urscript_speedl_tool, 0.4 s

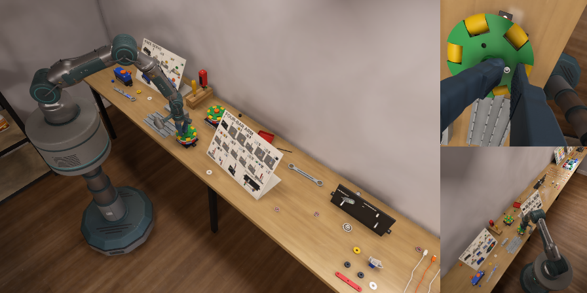R -245 1321 1215, 1 100 0, -70 1 -72, 14. Base. Camera 2235, -1 77 64, 100 1 0

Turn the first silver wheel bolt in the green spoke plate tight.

speedl(in_tool([0.013, -0.022, 0.010, 0.00, -0.02, -1.03]), a=5)
rq_move(214)
set_base([0.000, 0.000, 0.000])
